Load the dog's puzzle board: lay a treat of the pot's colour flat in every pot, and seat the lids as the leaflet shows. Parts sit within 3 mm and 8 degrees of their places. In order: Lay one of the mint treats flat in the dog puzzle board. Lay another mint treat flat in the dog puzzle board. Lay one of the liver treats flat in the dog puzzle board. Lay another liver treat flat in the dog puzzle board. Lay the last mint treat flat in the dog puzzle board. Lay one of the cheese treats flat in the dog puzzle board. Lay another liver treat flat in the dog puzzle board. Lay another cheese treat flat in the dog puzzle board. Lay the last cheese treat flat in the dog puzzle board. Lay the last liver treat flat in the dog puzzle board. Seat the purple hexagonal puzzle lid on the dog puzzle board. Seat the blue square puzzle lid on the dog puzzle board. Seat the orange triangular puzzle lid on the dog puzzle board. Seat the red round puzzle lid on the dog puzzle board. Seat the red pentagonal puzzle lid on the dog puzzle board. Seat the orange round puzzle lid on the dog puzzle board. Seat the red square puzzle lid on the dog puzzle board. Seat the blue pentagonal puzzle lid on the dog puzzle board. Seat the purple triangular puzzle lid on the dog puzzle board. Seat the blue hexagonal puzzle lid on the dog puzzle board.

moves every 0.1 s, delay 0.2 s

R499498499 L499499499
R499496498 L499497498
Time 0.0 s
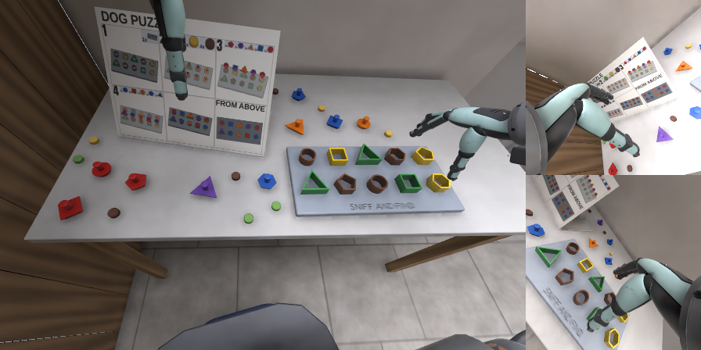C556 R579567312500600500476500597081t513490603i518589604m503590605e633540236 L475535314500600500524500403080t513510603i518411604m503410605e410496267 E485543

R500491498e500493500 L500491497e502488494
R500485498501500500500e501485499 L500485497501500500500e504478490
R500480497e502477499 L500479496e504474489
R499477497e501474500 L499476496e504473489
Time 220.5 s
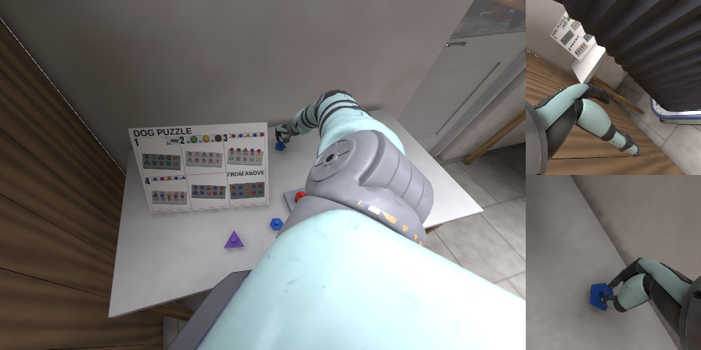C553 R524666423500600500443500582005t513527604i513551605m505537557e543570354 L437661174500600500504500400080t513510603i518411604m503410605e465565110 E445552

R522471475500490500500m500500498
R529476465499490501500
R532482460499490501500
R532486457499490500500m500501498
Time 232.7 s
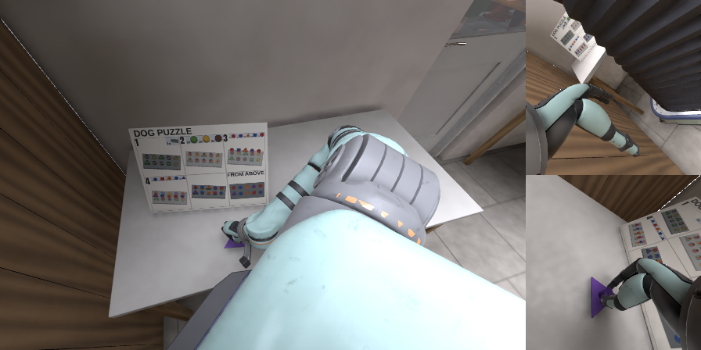C553 R480667315500600500417500556007t513525605i513552606m505537562e551588343 L437662174500600500504500400080t513510603i518411604m503410605e465565111 E445552

Rt501514496m500500497
Rt501515495i502487495m500500497
hold
Rm500500497
R500500501
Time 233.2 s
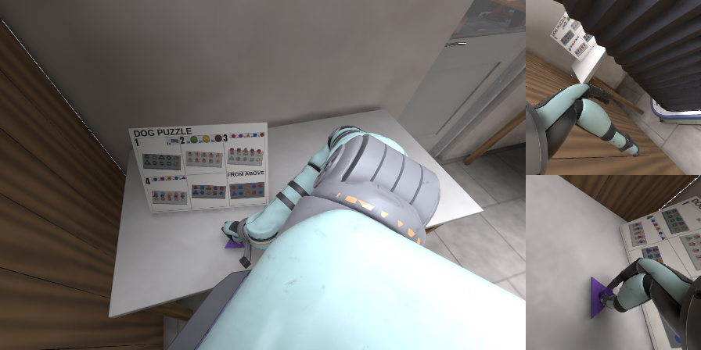C553 R480667315500600500417500556005t513526604i513550605m505537557e551588343 L437662174500600500504500400080t513510603i518411604m503410605e465565110 E445552

hold
Rt501513496m500500498
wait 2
R500487500500497500500t502514495m500501498
R504475501500494500500
R520476505500494500500
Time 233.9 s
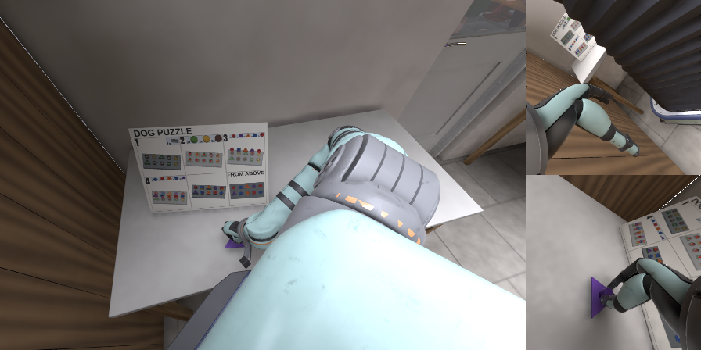C553 R480665315500600500416500555005t513526604i513550605m506537554e552587344 L437662174500600500504500400080t513510603i518411604m503410605e465565110 E445552

R538483510500495500500
R548488513500495500500
R552491514500495500500
R553492514500496500500
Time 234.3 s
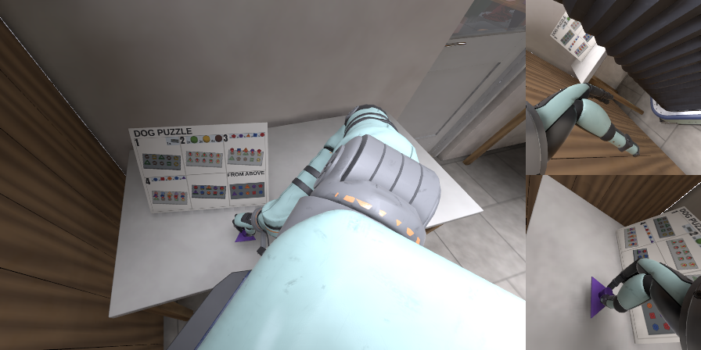C553 R494657318500600500412500547006t513526604i513550605m506538553e563571346 L437662174500600500504500400080t513510603i518411604m503410605e465565110 E445552

R553492514500497500500
R553492514500497499500
R552491514500497499500
R552491515500497500500
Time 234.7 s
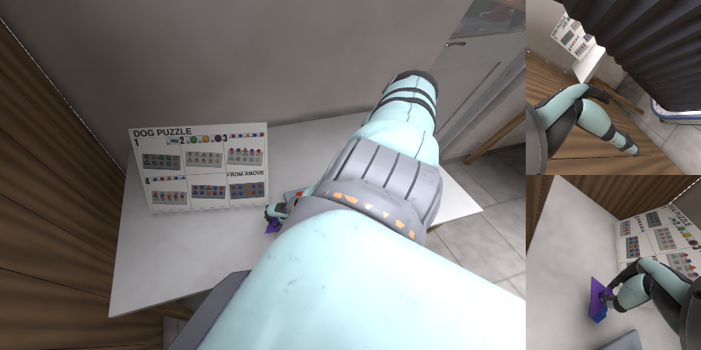C553 R517653324500600500409499542005t514526604i513550605m506538553e573552344 L437662174500600500504500400080t513510603i518411604m503410605e464565110 E445552

R550493515500497500500
R543499512499496500500
R532504510499496500500
R517507506
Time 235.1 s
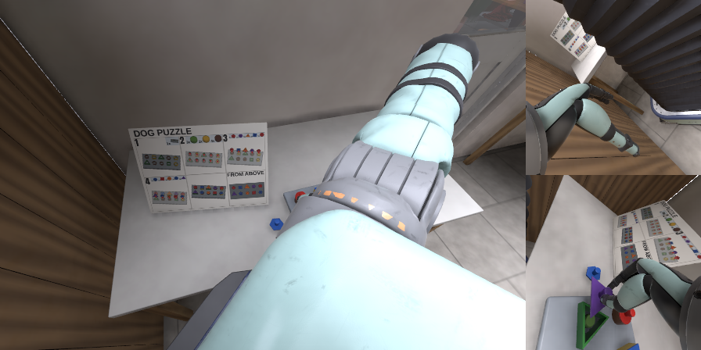C553 R539651330499600500407499537005t514526604i513550605m506538553e575539342 L437662174500600500504500400080t513510603i518411604m503410605e464565110 E445552

R505507503
R500504501501500499500
R498500500
hold
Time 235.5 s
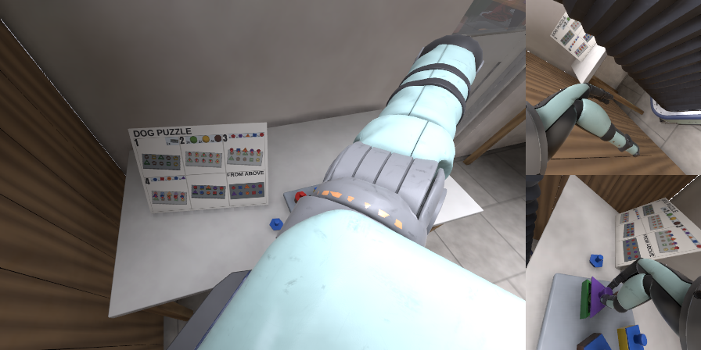C553 R544654331500600500407500536005t514526604i513550605m506538553e576541342 L437662174500600500504500400080t513510603i518411604m503410605e464565110 E445552

hold
hold
R499499500
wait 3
R497500500500498500500
R497502500500496500500
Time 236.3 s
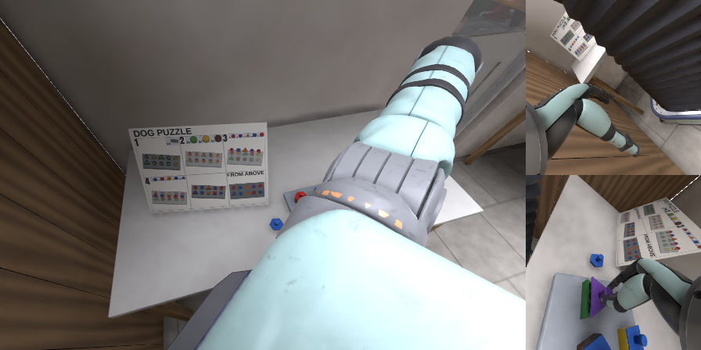C553 R544654331500600500407500536005t514526604i513550605m506538553e576541342 L437662174500600500504500400080t513510603i518411604m503410605e464565110 E445552

R498504500
R498506500
R499506501
R499504500t501513496
